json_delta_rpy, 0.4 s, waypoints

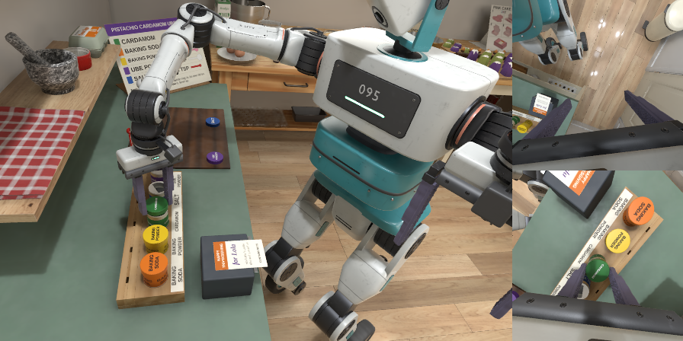R 519 -243 101, 0 1 -100, 100 -3 0, 54. L 348 301 331, 0 0 -100, 0 100 0, 128. Base. Camera 757 314 684, -56 -56 -62, -76 64 11

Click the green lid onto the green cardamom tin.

{"right": {"position": {"x": -0.2, "y": 0.5, "z": -19.2}, "rotation": {"roll": 0.0, "pitch": -0.1, "yaw": 0.0}, "grip": 0.35}, "left": {"position": {"x": -0.1, "y": 0.2, "z": 0.8}}, "base": {"forward": -0.3, "left": 0.0, "turn_left": 0.0}}
